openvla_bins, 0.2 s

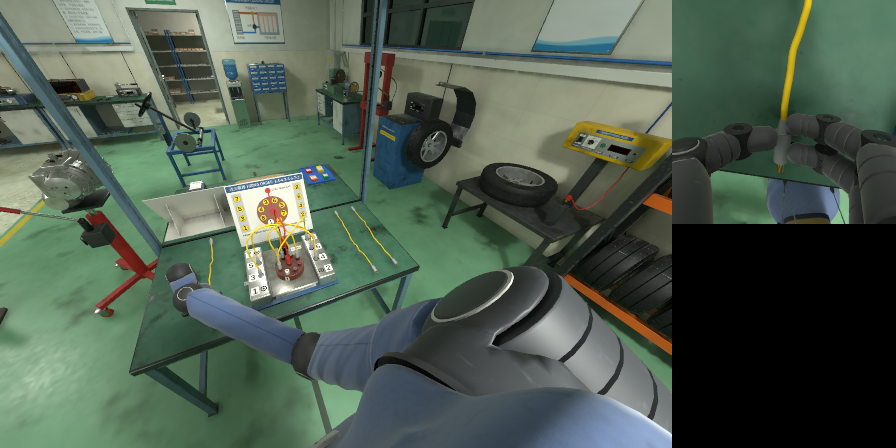R -530 359 929, -4 72 69, 87 -31 38, 7, tips 0 -17 159, 15 11 160, -15 14 160. Base. Head -40 39. Camera 1731, 0 -77 -64

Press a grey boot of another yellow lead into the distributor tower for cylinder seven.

123 123 101 155 102 121 0 128 128 128 128 128 128 128 128 128 128 128 128 128 128
